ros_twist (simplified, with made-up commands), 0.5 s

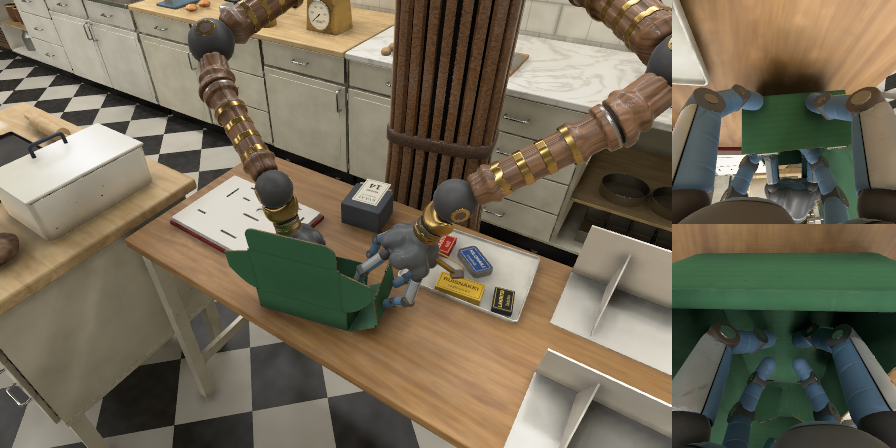R 687 -111 25, 4 27 -96, -75 64 15, 38, tips 0 -28 178, 27 1 177, 0 29 179, -29 0 179. L 657 53 89, 10 -46 -88, 70 66 -26, 81, tips 0 51 179, 51 2 179, 0 -50 179, -50 0 179. Base. Camera 1333 276 863, -69 -33 -65, -41 91 -3

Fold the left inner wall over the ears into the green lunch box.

right_twist: {linear: {x: 0.000, y: -0.001, z: 0.000}, angular: {x: 0.00, y: 0.00, z: 0.00}}
right_gripper: {position: 0.045}
right_thumb: {thumb_x: 0.000, thumb_y: -0.003, thumb_z: 0.001}
right_index: {index_x: 0.008, index_y: 0.000, index_z: 0.003}
right_middle: {middle_x: 0.000, middle_y: 0.000, middle_z: 0.000}
right_ring: {ring_x: 0.000, ring_y: 0.000, ring_z: 0.000}
left_twist: {linear: {x: 0.002, y: -0.044, z: 0.038}, angular: {x: 0.00, y: 0.00, z: 0.00}}
left_gripper: {position: 0.080}
left_thumb: {thumb_x: 0.000, thumb_y: 0.001, thumb_z: -0.001}
left_index: {index_x: -0.002, index_y: -0.002, index_z: -0.001}
left_middle: {middle_x: 0.000, middle_y: 0.000, middle_z: 0.000}
left_ring: {ring_x: 0.000, ring_y: 0.000, ring_z: 0.000}
cmd_vel: {linear: {x: 0.000, y: 0.000}, angular: {z: 0.000}}
